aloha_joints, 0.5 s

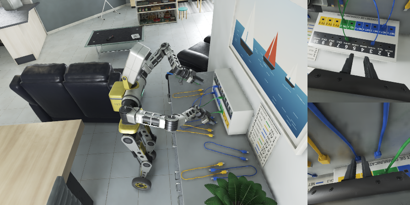R joints 89 14 -112 77 46 -48 79, 629 -23 958, 69 13 -71, -19 98 0, 16. L joints 124 45 -112 121 51 -68 87, 536 159 1202, 86 0 -50, 0 100 0, 30. Torso joints 472. Base. Camera 451 -1068 2114, -18 72 -67, 98 15 -10
[2.160, 0.788, -1.947, 2.111, 0.891, -1.194, 1.522, 0.27, 1.551, 0.252, -1.954, 1.350, 0.798, -0.835, 1.374, 0.15, 0.472, 0.000, 0.000, 0.000]

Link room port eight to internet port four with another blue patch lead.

[2.156, 0.788, -1.950, 2.115, 0.884, -1.194, 1.527, 0.50, 1.600, 0.269, -1.960, 1.414, 0.794, -0.874, 1.397, 0.00, 0.474, 0.000, 0.000, 0.000]
